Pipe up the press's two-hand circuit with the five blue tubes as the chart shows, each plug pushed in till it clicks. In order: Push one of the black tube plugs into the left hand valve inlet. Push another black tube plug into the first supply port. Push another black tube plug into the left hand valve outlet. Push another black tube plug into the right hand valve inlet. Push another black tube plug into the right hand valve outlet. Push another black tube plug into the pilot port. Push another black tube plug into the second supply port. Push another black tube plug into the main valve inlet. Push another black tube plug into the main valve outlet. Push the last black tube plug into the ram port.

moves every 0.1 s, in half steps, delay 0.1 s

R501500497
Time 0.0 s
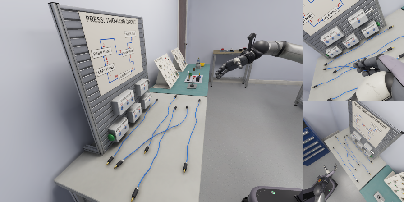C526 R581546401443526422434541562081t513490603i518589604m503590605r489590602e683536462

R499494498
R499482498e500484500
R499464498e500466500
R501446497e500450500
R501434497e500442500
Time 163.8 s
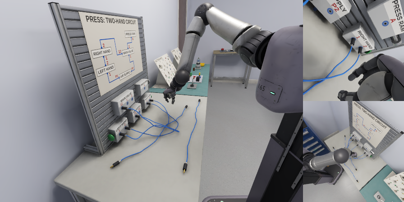C526 R521596433517597519426500567013t513521604i513557605m505537562r492534555e560487430

R601548552534446479500
R599548549534448482500e500544527
R589546543529454486500e503552530
R573542535523462491500
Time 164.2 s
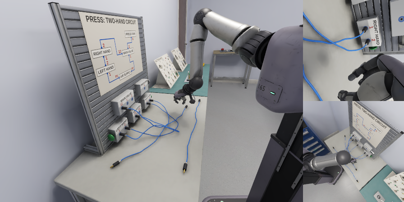C526 R538604442519588543409499541013t513521604i513557605m505537562r492534555e560492433

R553536528516474495500
R533528521510484497500
hold
hold
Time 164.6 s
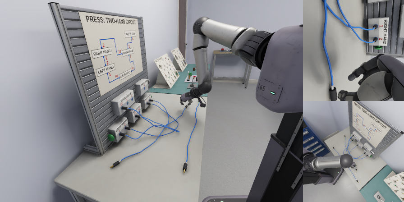C526 R546610448514583554404499526013t513521604i513557605m505537562r492534555e561500437

R502500499
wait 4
R499500498
hold
hold
hold
R499504506502514499500
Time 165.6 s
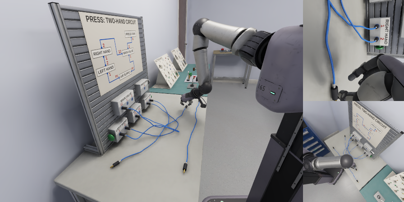C526 R547610448514583554403500526013t513521604i513557605m505537562r492534555e561501438

R498512514502528499500
R499520523502536499500
R501526529500536500500
R506530528500528500500
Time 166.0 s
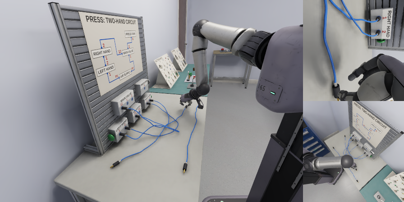C526 R547612450521583552407500537013t513521604i513557605m505537562r492534555e561503439

R509532526500518500500
R510526520
R508518514
R503510508
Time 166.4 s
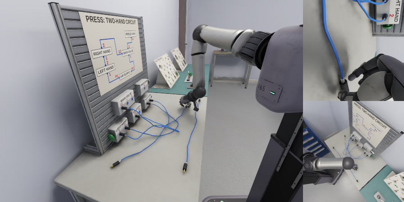C526 R548617455528583549413500549013t513521604i513557605m505537562r492534555e562508441

Re509510506
hold
R502500499
hold
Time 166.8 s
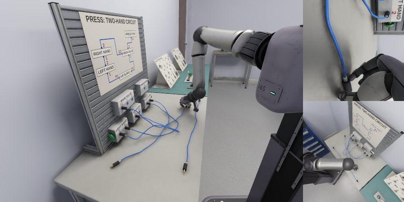C526 R548619456528583549413500549013t512521604i513557605m505537562r492534555e563509441

hold
Rt500504500i500495500
hold
Rt500504500i500495500
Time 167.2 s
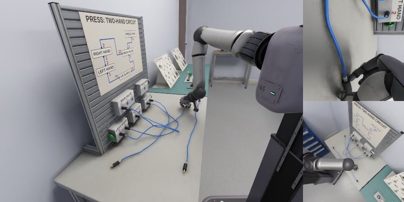C526 R548619456528583549413500549011t512523604i512555606m505537562r492534555e563509442

R502500499t501504500i501494500
Ri501493499
Rt500503500i501492499
Rt500504500i501492499
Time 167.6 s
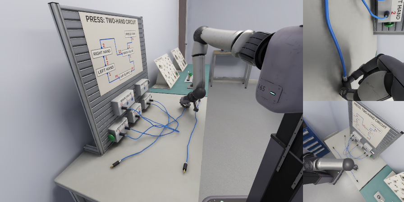C526 R548619456528583549413500549005t513527604i513551606m505537562r492534555e563509442

Rt501508498i502490497r500500499
Rt502517494i504482492m500500497r500500497
Rt503524489i505475487
R502502496
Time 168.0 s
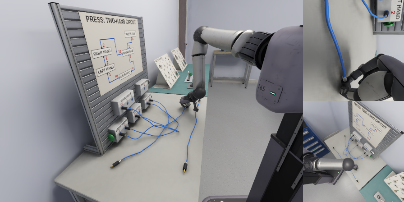C526 R548618456527582550413499549002t513528604i516549606m505537561r492534553e563509442

Rt503523489i501475487m500500497r500500498
Rt505523490r500500498
Ri504476488m500500497r500500498
hold
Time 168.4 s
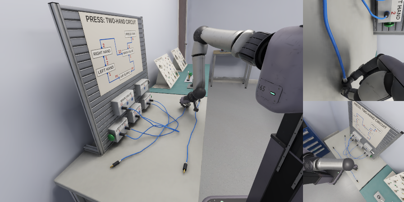C526 R548618456528583549413500549002t511529604i514549605m506537557r492534551e563509442

Rm500500498r500500498
hold
Rt505524489m500500498r500501498
R502498499
R500484497502496499500
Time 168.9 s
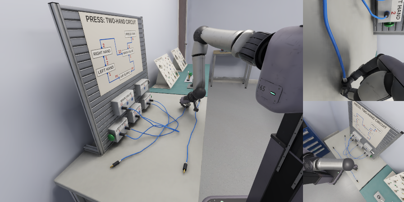C526 R548618456528583549413500549002t512529604i514549605m506537555r492534549e563509442

R498468491500490500500t506524489m500501498r500501499
R489450476500478500500t505517494i503482493
R478440457500464500500t504510497i501488496r500501499
R456446438500448500500
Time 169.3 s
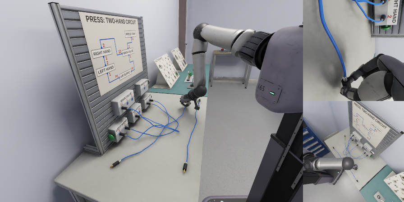C526 R548614455525583551410500544002t514529604i513549605m506538553r492536548e562505440

R438456424502436499500t501511497i502488496e477460469
R424472422500428500500
R418482426500424500500t500513496i502487496
R414488434500424500500t501516494i503485494
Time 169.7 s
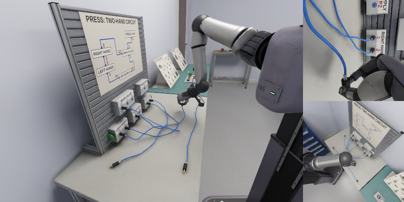C526 R538607444507582556401500512003t515528604i513549606m506538552r492536547e558497435

R413492440500424500500t501518493i503482492
R409494445500422500500t502520492i504480491e489490486
R407496452500422500500t501522490i503477489
R403498457500422500500t502525489i505476488
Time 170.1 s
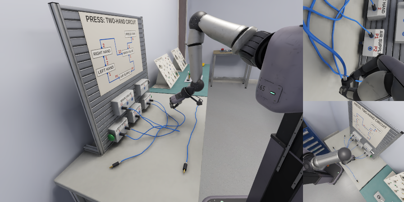C526 R522605433482582554406500467002t515528604i514549606m506538552r492536547e554494430

R399500461500424500500t502524489
R395500466500424500500
R391500474500426500500
R398502486500436500500
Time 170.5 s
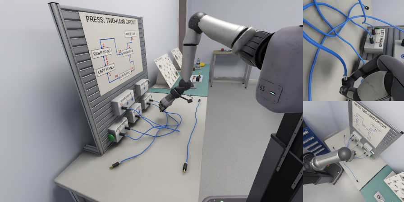C526 R504605426460583540430500429002t514529604i513549606m506538552r492536547e553496430

R409504498502448499500
R431506504502464499500
R450506503500476500500
R472502499
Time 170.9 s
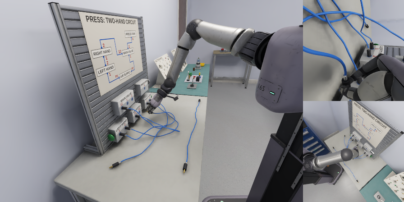C526 R487606425449583525456500410002t514529604i513549606m506538552r492536547e550502431

Rt501521492i504478490
Rt500513495i503485494
Rt499511497i502488496
hold
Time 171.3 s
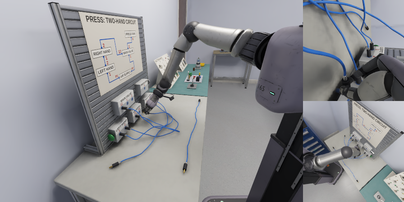C526 R483607425448583522461500408002t514528604i514549606m506538552r492536547e547504429

hold
Rt502512496
hold
hold
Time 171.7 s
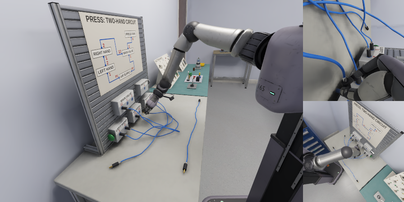C526 R483607425448583522461500408003t512528605i513549606m506538552r492536547e547504429

R503498498
hold
hold
hold
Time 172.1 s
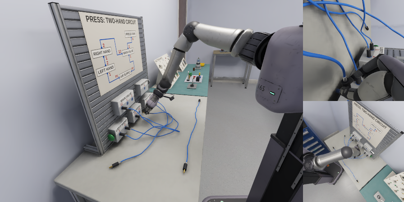C526 R484607425448583522461500408003t513528604i513549606m506538552r492536547e547504429

hold
R492498503502496499500
R485496506500494497500
R479496508
R476496508
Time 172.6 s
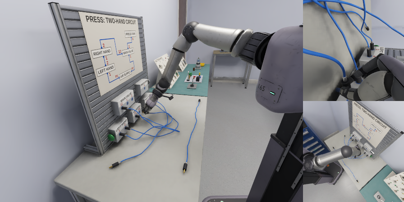C526 R482606426448583521463500407003t513528604i513549606m506538552r492536547e546504428

R479498506
R485498504
R488498501
R491498502
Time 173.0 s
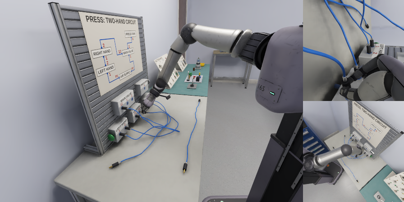C526 R479606427448583520464500407003t513528604i513549606m506538552r492536547e543505425

hold
hold
hold
hold
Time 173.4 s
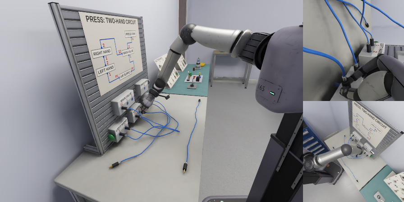C526 R478606427449583520464500407003t513528604i513549606m506538552r492536547e543506425

hold
R496498501
R491498502t501510497i502490497
R490498503t501509497
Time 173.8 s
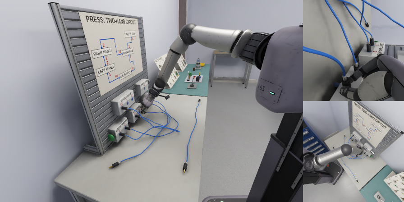C526 R478606428448583520464500407002t514528604i513549606m506538552r492536547e543506425

R490498503
Rt500511497i501488496
Rt500512496i502487495
Rt500513495i502485494
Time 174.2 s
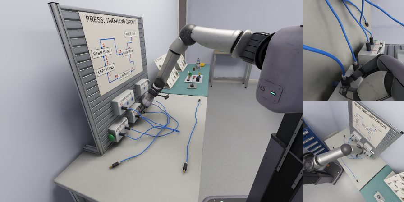C526 R476606428448583520464500407003t514528604i513549606m506538552r492536547e542507424

Rt500515495i502484494
Rt501516494i502483493
Ri503484493
Rt501516494
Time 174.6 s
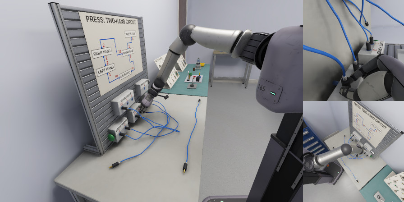C526 R476606428448583520464500407003t514528604i514549606m506538552r492536547e542507424

Rt500508497i500492497
Rt499500500i497500500
R506500495t499498500i497501500
R514500492t500497500i499502500
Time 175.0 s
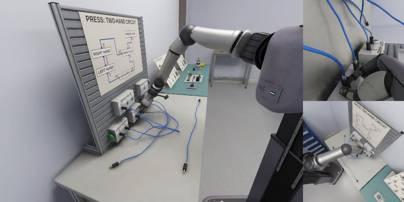C526 R476606428448583520464500407004t514527604i513550606m506538552r492536547e542507424

R526502488t500497500i500502500
R535502484
R534502485t500499500i499503500m500500501r500500501
R522500489t499501500m500499504r500499504
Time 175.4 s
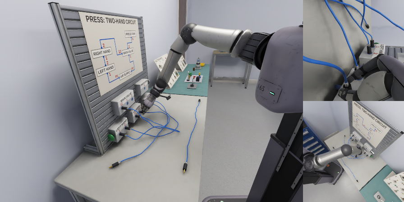C526 R480607426448583520464500407008t514524604i513552606m506538552r492536547e543505425

Ri500501499m500499507
Rm500499504r500499504
Rr500499504
Rm500499503r500499504
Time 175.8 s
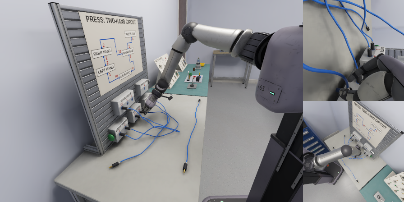C526 R482607426448583521464500407008t513525604i513554605m506537558r492535551e545504426

Rt500503500i500497500m499500505r500499503
Rt500504500i500496500
Rm500501502
Rt499504500i500496500
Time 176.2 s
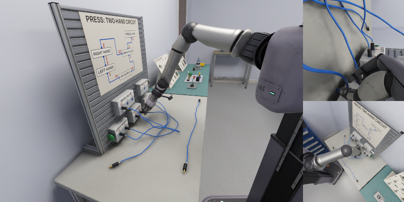C526 R482607426448583520464500407003t513528604i513551605m505536562r492534555e545504426

Ri500496500
Rt500503499i500497499
Rt500502500i500498500
Rt501504499i501496499
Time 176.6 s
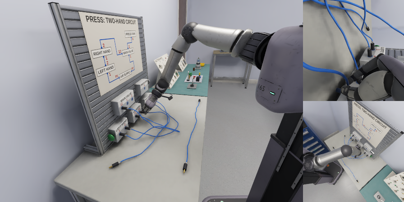C526 R482607426448583520464500407000t513531604i514547605m506537562r492534555e545504426

Rt501509497i502491497m500500498r500500498
Rt502514495i503486494m500500497
Rr500500497
R497500500t501513495m500500497
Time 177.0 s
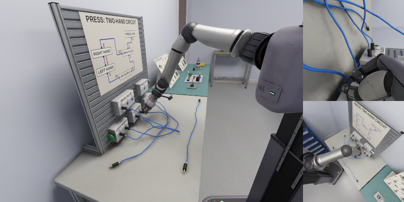C526 R482607426448583520464500407000t514533604i516543604m506537560r492534553e545505426

R491498502r500500498
R484498505m500500497r500500498
R478496507r500500498
R473496510m500500497r500500498
